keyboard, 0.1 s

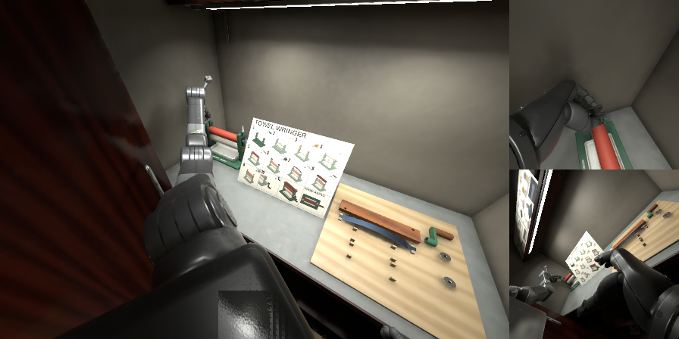R 197 405 -11, -68 -6 73, 73 -3 68, 96, tips 15 -12 123, 21 106 124, 4 106 125, -13 107 122, -28 104 102. L -252 375 853, 31 82 48, 84 0 -54, 8, tips 15 -30 124, 15 -61 125, 7 -45 62, -10 -42 56, -22 -41 51. Base. Head 63 41. Camera 587, 0 66 75, 100 0 0

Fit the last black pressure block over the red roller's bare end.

L> d1 f1 x8
